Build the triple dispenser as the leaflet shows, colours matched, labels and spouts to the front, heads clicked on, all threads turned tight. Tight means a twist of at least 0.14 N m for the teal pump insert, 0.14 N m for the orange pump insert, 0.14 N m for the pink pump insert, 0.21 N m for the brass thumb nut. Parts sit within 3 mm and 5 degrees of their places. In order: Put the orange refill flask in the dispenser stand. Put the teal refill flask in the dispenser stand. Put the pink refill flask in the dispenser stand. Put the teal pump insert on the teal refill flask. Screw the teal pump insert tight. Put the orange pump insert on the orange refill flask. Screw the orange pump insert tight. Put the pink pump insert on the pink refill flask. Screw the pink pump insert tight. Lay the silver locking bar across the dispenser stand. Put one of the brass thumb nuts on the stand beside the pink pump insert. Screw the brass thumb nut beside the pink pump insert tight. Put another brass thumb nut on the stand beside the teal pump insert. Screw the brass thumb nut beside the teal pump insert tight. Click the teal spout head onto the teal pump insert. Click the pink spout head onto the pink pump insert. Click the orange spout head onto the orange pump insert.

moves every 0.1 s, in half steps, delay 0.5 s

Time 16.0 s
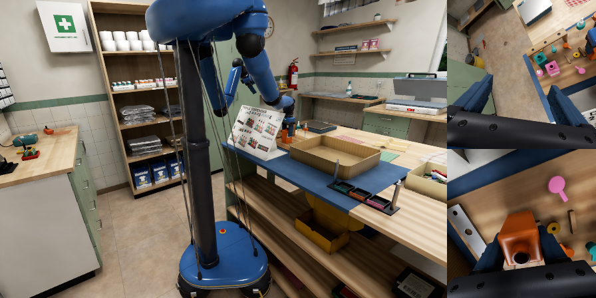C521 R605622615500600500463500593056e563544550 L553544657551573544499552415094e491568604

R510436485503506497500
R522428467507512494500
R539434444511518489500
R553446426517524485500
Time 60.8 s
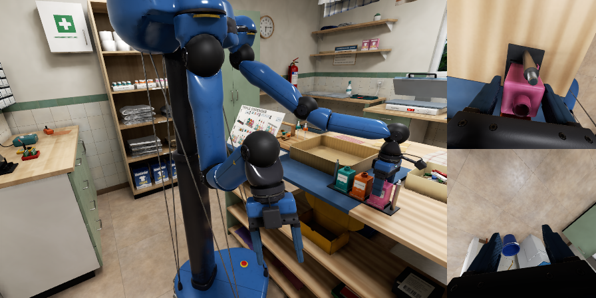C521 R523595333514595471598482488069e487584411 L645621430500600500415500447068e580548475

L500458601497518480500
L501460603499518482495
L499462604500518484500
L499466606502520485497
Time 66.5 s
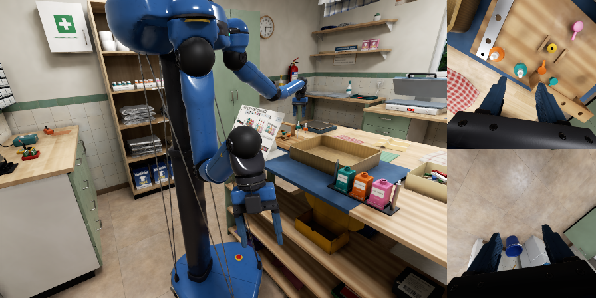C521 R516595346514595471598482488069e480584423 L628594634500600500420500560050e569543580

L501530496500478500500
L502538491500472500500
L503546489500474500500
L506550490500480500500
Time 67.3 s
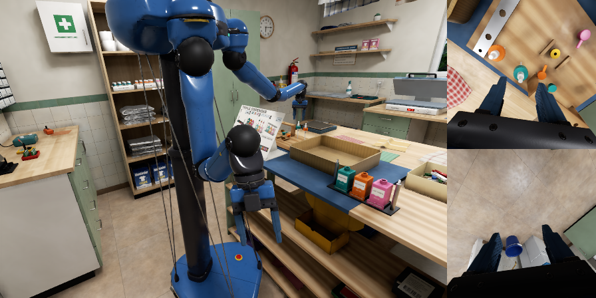C521 R516595347514595471598482488069e480584423 L629602632500600500410500544050e569545578

L498512501
hold
hold
L500498500500500500460
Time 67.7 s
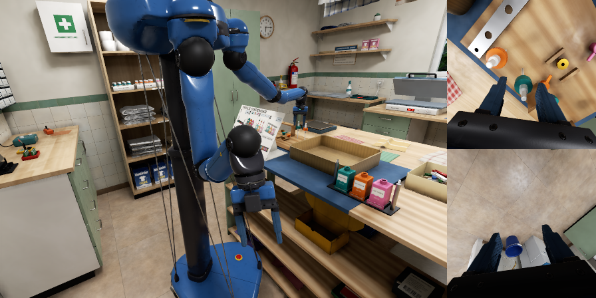C521 R516595346514595471598482488069e480584423 L630612630500600501407499537050e570545578

L500500500500500500460
L500500500500500500460
hold
L500498500500500500460
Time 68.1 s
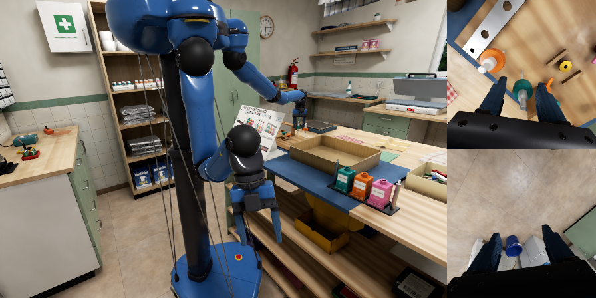C521 R516595346514595471598482488069e480584423 L630614630500600501407500537050e569545578

L500498500500500500467
hold
hold
hold
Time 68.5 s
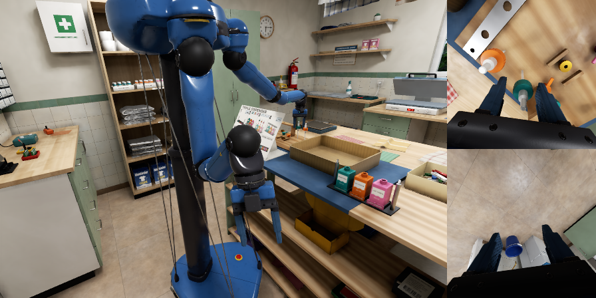C521 R516595346514595471598482488069e480584423 L630614630500600501407500537040e570545578

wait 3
L499498502
hold
hold
L498500501
hold
L500496500
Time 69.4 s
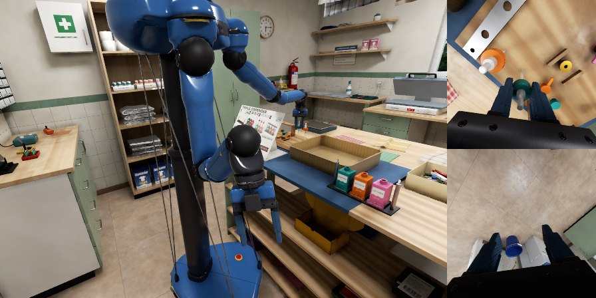C521 R516595346514595471598482488069e480584423 L630614630500600501407499537030e570545578

L502478499
L503454497501500498500
L511428489506498490500
L520408480510494485500
L525400477513492480500
L528400472513492478500
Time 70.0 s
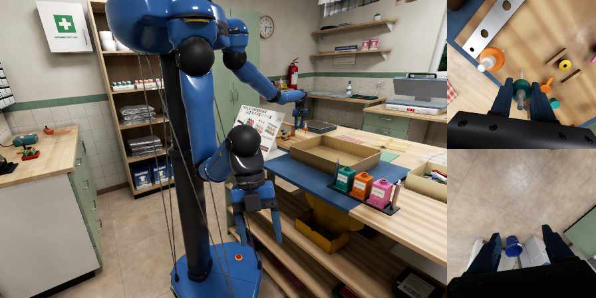C521 R516595346514595471598482488069e480584423 L630612631500600501407500537030e569545578

L528406457510490477500
L527418439506488478500
L525438421503488479500
L521454408499486482500
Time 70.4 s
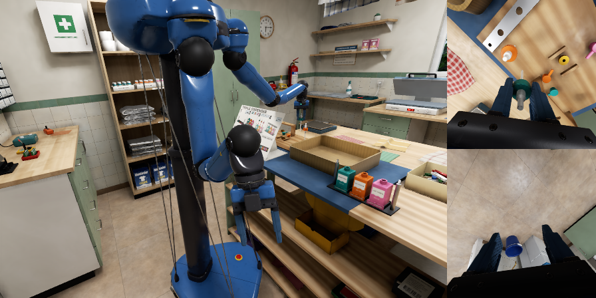C521 R516595346514595471598482488069e480584423 L633593627511599508406507534030e567552573

L516470396495486483500
L515482393492486484500
L512492391490486486500
L510498390489486489500
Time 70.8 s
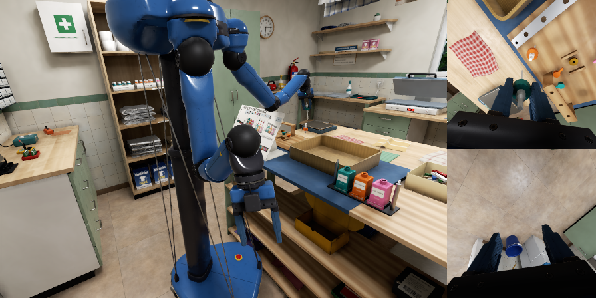C521 R516595346514595471598482488069e480584423 L639575615527595516406522527030e566558566

L509500392487486489500
L508500390487488489500
L504500391487488491500
L502500390486488493500
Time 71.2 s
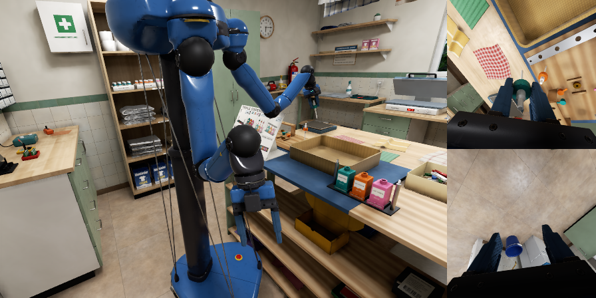C521 R516595346514595471598482488069e480584423 L642571591536592515407534516030e564565554

L500500390486488493500
L498500391486488493500
L496500391484488496500
L494500392483488498500
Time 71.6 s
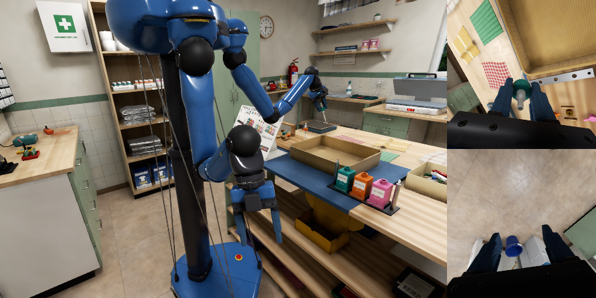C521 R516595346514595471598482488069e480584423 L644571567542590511409542503030e560570543

L492500390482488501500
L488500392482490501500
L486500392482490503500
L483500391481488505500
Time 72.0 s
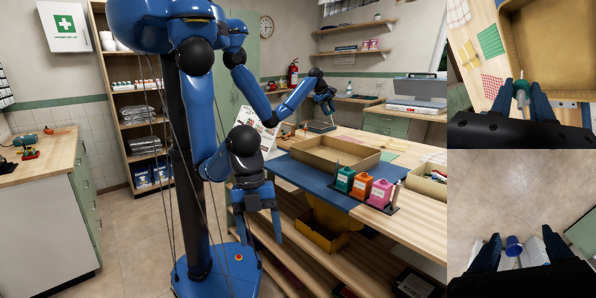C521 R516595346514595471598482488069e480584423 L643571543545589505412546489030e558572534

L483500391481488505500
L484502393483490505500
L480506394483490507500
L476512395484488508500
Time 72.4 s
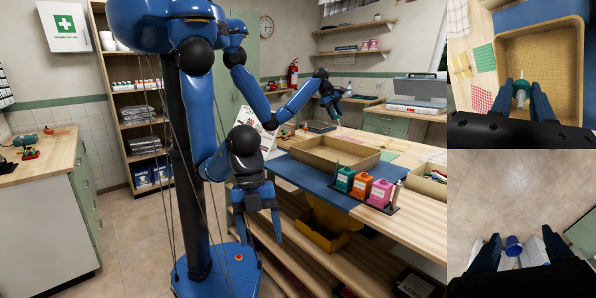C521 R516595346514595471598482488069e480584423 L641571518544590497413543475030e557573525

L470520396487488512500
L464528402490488515500
L457540410490488517500
L454548419493488519500
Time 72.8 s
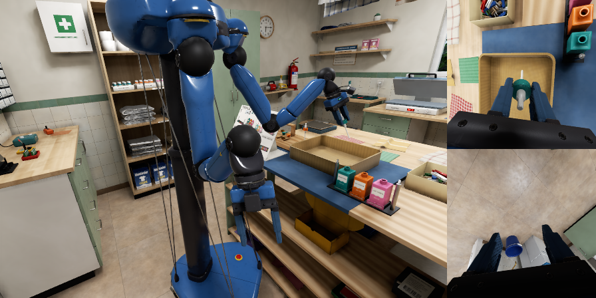C521 R516595346514595471598482488069e480584423 L637572494541590489414535462030e556572517

L457546439499490519500
L465538462500494515500
L481522482500496508500
hold
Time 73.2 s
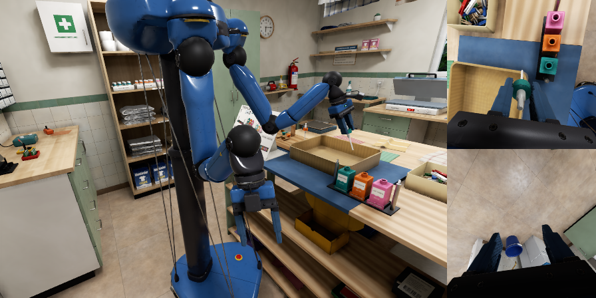C521 R516595346514595471598482488069e480584423 L629578472532593485415522451030e553572509

hold
hold
L509514495504500507500
L518532491508500516500
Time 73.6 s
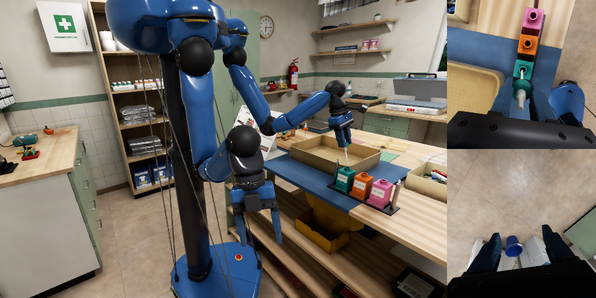C521 R516595346514595471598482488069e480584423 L622586462523596486417512446030e551573506

L524544488514500521500
L521548486514500523500
L516548490512500522500
L509546495510500516500
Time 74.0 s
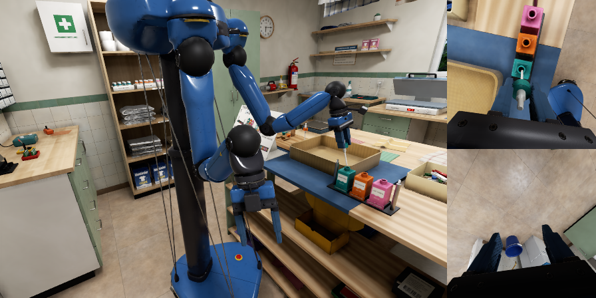C521 R516595346514595471598482488069e480584423 L622588462521597488416511446030e552572505

L504540499506500509500
L500532500
L498528501
L498526501
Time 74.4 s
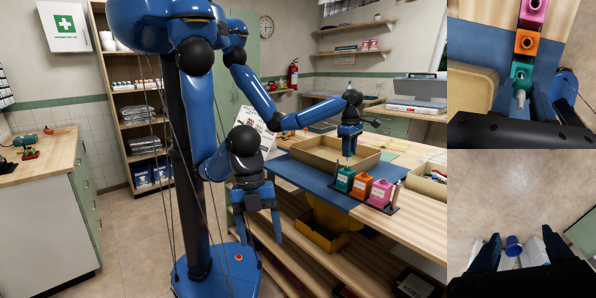C521 R516595346514595471598482488069e480584423 L627598460503600498415502447030e560565500

L500522500
L500518500
L500512500
L500506500
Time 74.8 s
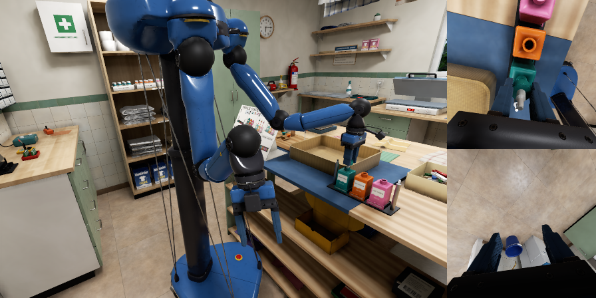C521 R516595346514595471598482488069e480584423 L627606459499600501415500447030e561564500

hold
L500504500
hold
hold
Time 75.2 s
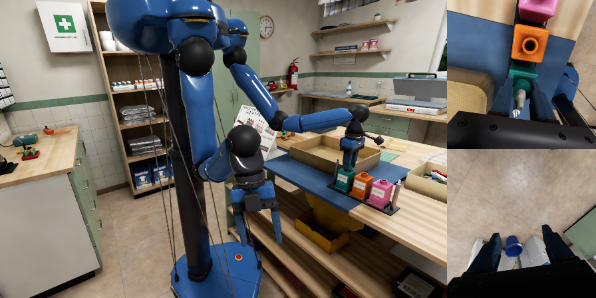C521 R516595346514595471598482488069e480584423 L627610459500600501415500447030e560565500

L500502500
L500502500498508501500
L498502501498546501500
L498502499498584501500
L498502499501600502500
L498502501501604502500
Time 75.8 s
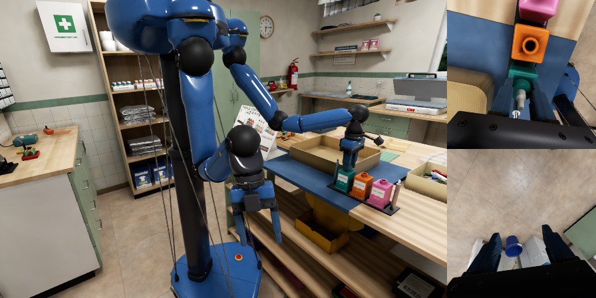C521 R516595346514595471598482488069e480584423 L627610459500600501415501447030e560565500

L498502501501606502500
L498502501501606502500
L499502502501606502500
L499502502499606502500
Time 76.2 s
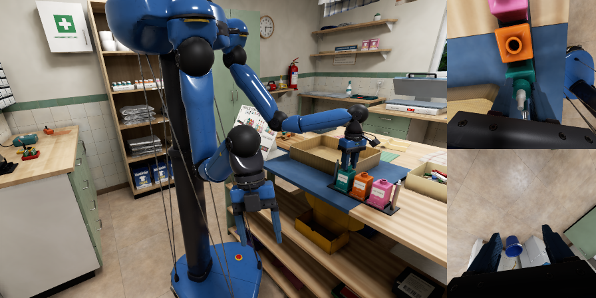C521 R516595346514595471598482488069e480584423 L627610459500600501400500496030e560565500

L499502502500606500500
L499502502500606500500
L501502504500606500500
L501502504500606500500
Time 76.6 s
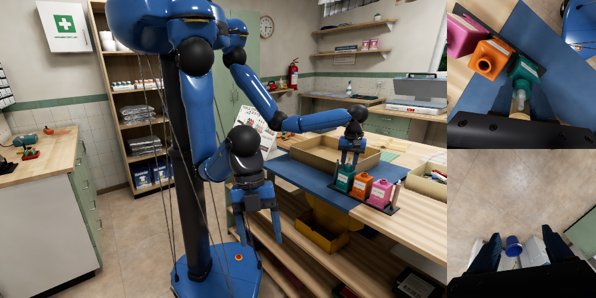C521 R516595346514595471598482488069e480584423 L627611459500600501428500569030e560566500

L501502502500604500500
L501502502502604499500
L502502501502606499500
L502502501500606500500
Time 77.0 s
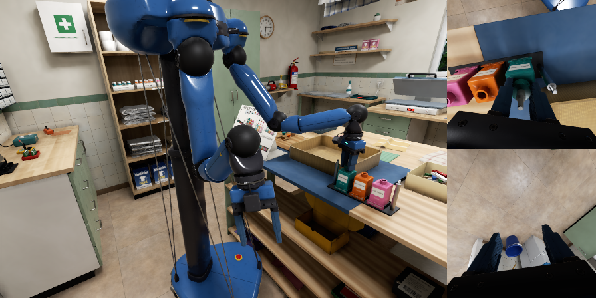C521 R516595346514595471598482488069e480584423 L626611460500600500500500600030e560566501

L502502501499604498500
L502502501499604498500
L504502499499604498500
L504502499499606498500
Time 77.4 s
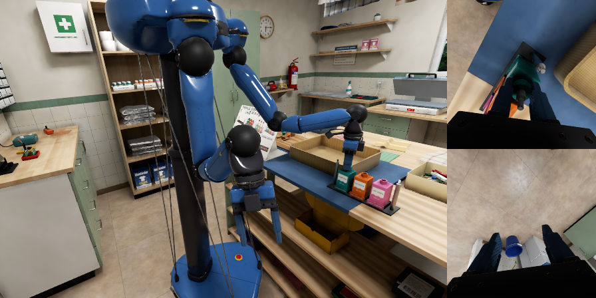C521 R516595346514595471598482488069e480584423 L626611460499600500572500569030e560566501

L503502497499606498500
L503502497499604498500
L503502497499604498500
L503502497498604501500
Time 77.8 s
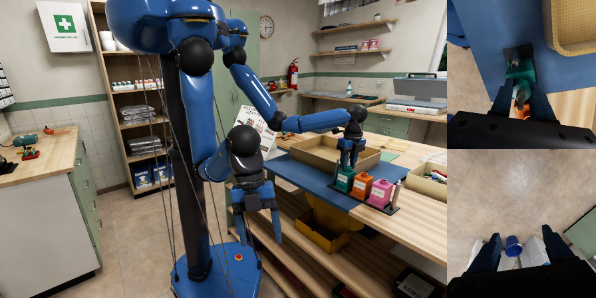C521 R516595346514595471598482488069e480584423 L627611461499600500600501497030e560566501

L503502495498604501500
L501502496498604499500
L499502496498604499500
L499502496498598501510
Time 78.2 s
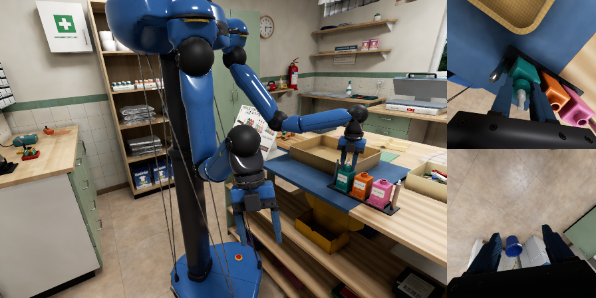C521 R516595346514595471598482488069e480584423 L627611461500600501567501426030e560565501

L499502496498562501500
hold
hold
L500500500498500501500
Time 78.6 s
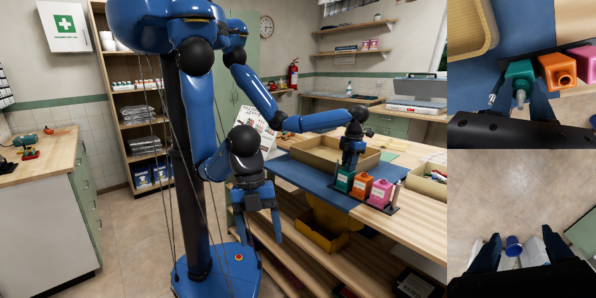C521 R516595346514595471598482488069e480584423 L628611460500600501494501400030e560565501

hold
L500498500500492500500
L500498500500456500500
L500498500500418500500
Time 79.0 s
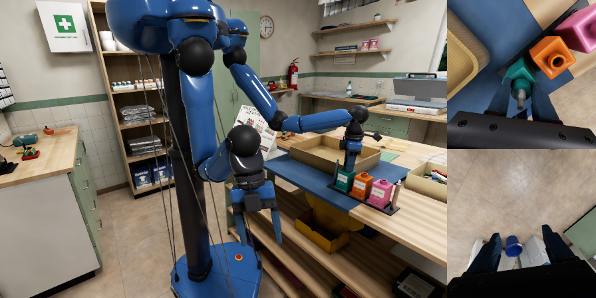C521 R516595346514595471598482488069e480584423 L627611460500600501467501406040e560565500

L500498500500400500500
L500498500499398498500
L500498500499398498500
L498498501500398500500
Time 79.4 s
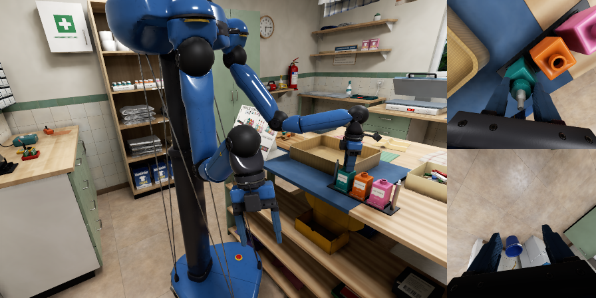C521 R516595346514595471598482488069e480584423 L627611460500600501481501402040e560565500

L498498501500398500500
L500500500500398500500
L500500500500398500500
L500500500500396500500
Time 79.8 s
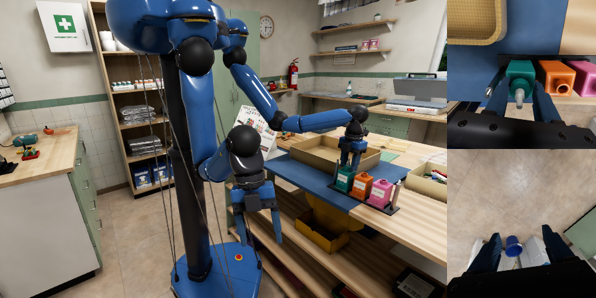C521 R516595346514595471598482488069e480584423 L628611460500600500555500416040e560566501

L498500501500398500500
L498500501500398500500
L498500501500398500500
L500500500500398500500
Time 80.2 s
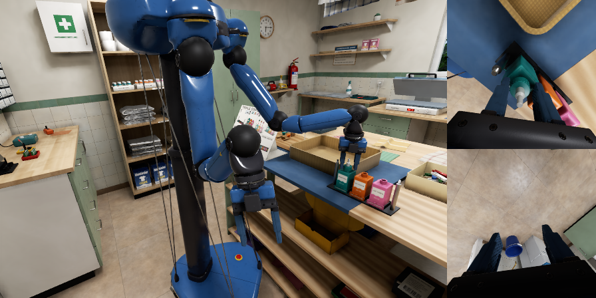C521 R516595346514595471598482488069e480584423 L627611460500600500598500479040e560566501

L500498500500398500500
L500498500500398500500
L500500500500396500500
L498500501500398500500
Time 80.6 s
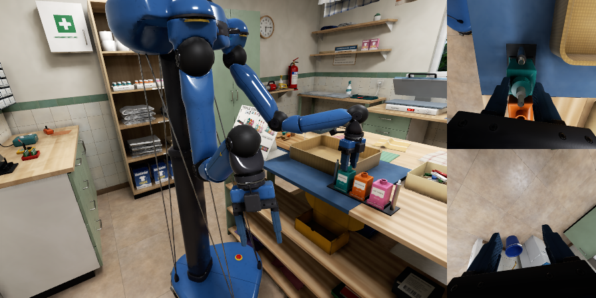C521 R516595346514595471598482488069e480584423 L627611460500600500584500555040e560566501

L498498501500398500500
L498500501500398500500
L500500500500398500500
L500500500500398500500
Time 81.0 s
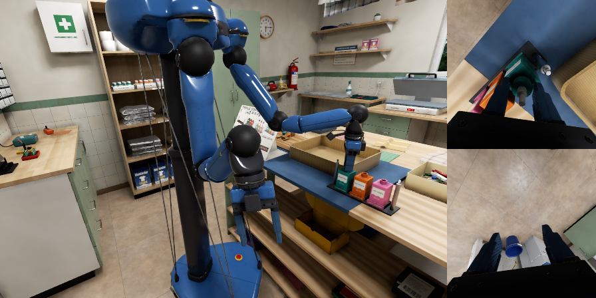C521 R516595346514595471598482488069e480584423 L627611460500600500520500598040e560566501

L500498500500398500500
L500500500500404500500
L500500500500440500500
hold
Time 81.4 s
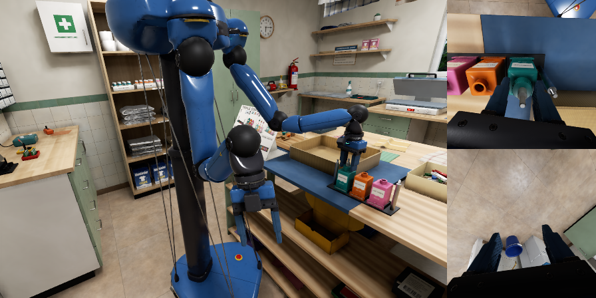C521 R516595346514595471598482488069e480584423 L627611460500600500445499584040e560566501

hold
L500498500499500498487
hold
L498500501
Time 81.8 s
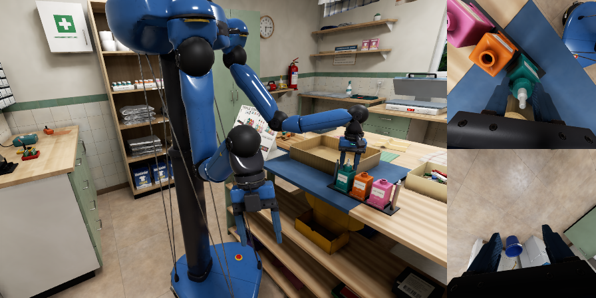C521 R516595346514595471598482488069e480584423 L627611460499600500406499534040e560565501

hold
hold
hold
hold
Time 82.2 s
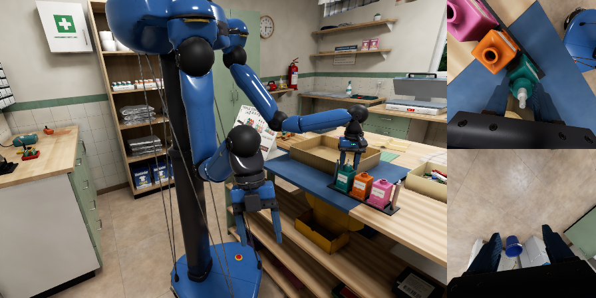C521 R516595346514595471598482488069e480584423 L627611460500600500405500532040e560566501

L500500500500500500495
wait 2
L500502500500544500500
L500502500501588502500
L500504500501602502500
L500504500500602500500
L500504500500602500500
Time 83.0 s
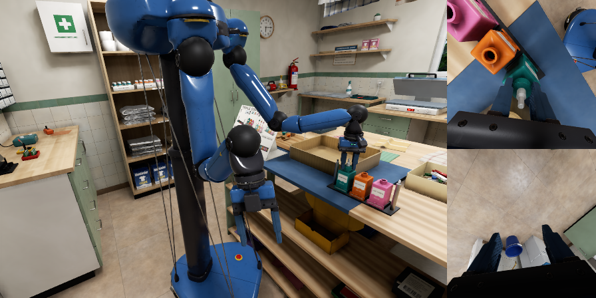C521 R516595346514595471598482488069e480584423 L627611460500600500405500533030e560566501

L500504500500602500500
L502504499500604500500
L502504499500602500500
L502504499500602500500
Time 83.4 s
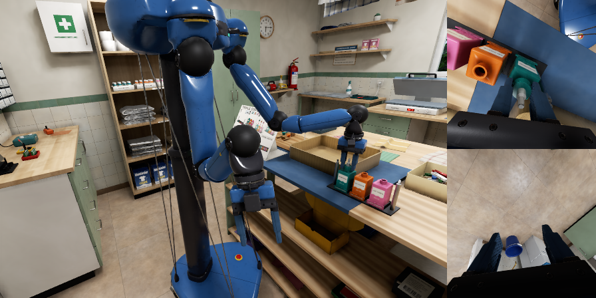C521 R516595346514595471598482488069e480584423 L627611460500600500442500582030e560566501

L502504499500604500500
L502504499500604500500
L500504500500602500500
L500504500500602500500
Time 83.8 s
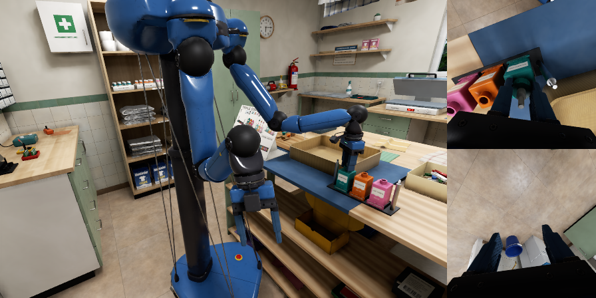C521 R516595346514595471598482488069e480584423 L627611460500600500517500599030e560566501

L500504500500602500500
L502504499500604500500
L502504499500604500500
L500504500500602500500
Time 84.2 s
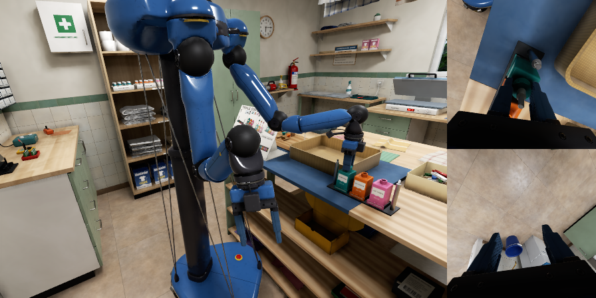C521 R516595346514595471598482488069e480584423 L627611460500600500582500558030e560566501

L499504498499602498500
L499504498499604498500
L501504498500602500500
L502504499498602501500
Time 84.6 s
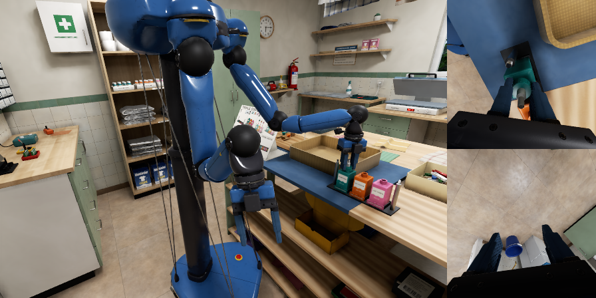C521 R516595346514595471598482488069e480584423 L627611460499600500599501483030e560565501

L500504500498602501500
L499502498500604500500
L499502498500596500510
L499502498498560501500
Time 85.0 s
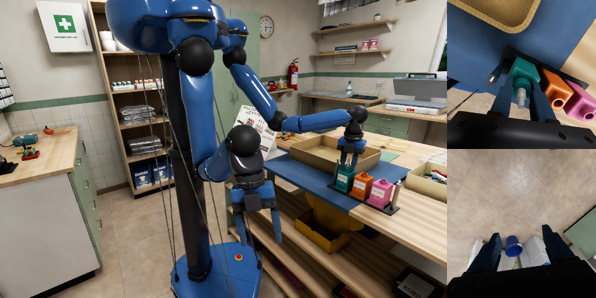C521 R516595346514595471598482488069e480584423 L627611460500600501558501418030e560566501

hold
hold
hold
L500500500
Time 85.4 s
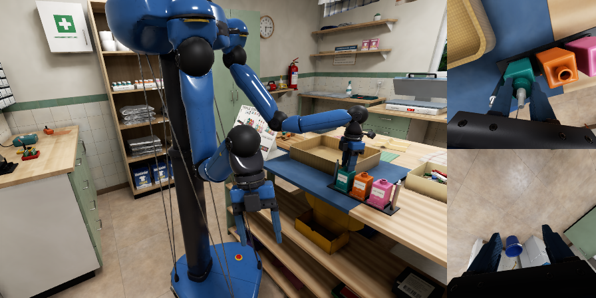C521 R516595346514595471598482488069e480584423 L627611460500600501484501401030e560566501

L501500502500492500500
L501498502500456500500
L500496500500418500500
L500498500499402498500
